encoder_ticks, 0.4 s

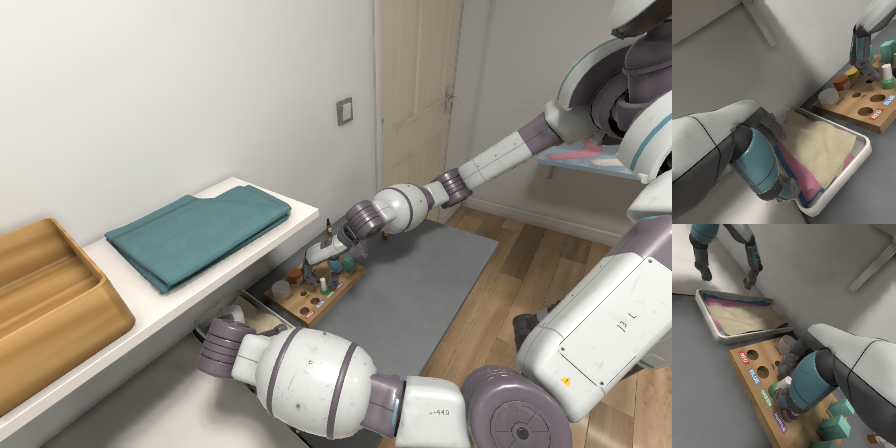R joints 66 12 -59 93 11 -80 51, 756 122 78, 8 -1 -100, 98 15 8, 26, tips 21 34 153, 30 81 155, 5 82 155. L joints 66 39 -29 64 82 -59 -48, 885 377 95, 15 -14 -98, -71 67 -20, 74, tips 21 -10 153, 30 -105 155, 5 -105 154. Torso joints 483. Base. Camera 474 752 755, 27 -78 -57, -96 -27 -9
2799,2188,1378,3111,2170,1142,2625,26,21,34,153,30,81,155,5,82,155,2796,2497,1716,2778,2981,1377,1502,74,21,-10,153,30,-105,155,5,-105,154,483,0,0,2048

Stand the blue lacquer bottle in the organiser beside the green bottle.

2819,2200,1395,3147,2201,1103,2616,27,22,34,153,30,81,155,6,82,155,2797,2497,1716,2779,2981,1376,1503,75,21,-10,153,30,-105,155,5,-105,154,483,0,0,2048
